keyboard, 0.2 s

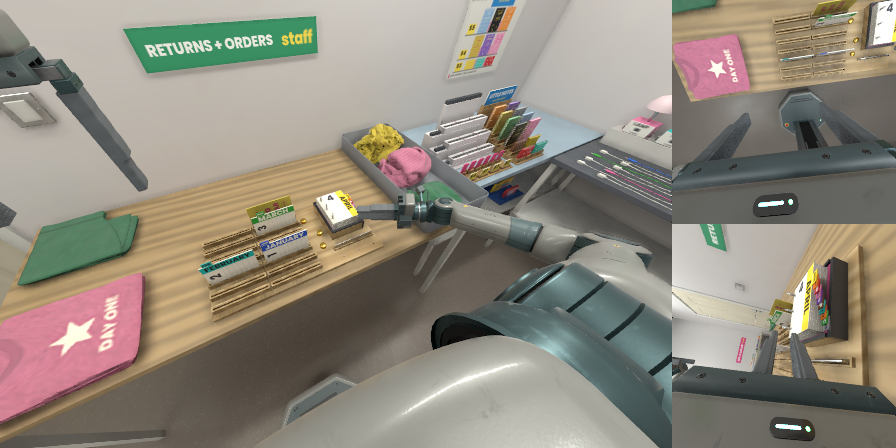R 85 539 528, -98 16 14, 18 98 11, 23. L -326 184 211, 0 100 0, 89 0 46, 128. Base. Camera 1464, 0 75 66, 100 0 0

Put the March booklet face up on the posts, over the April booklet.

R> a6 r14 s4 i6 q5 l2 z3
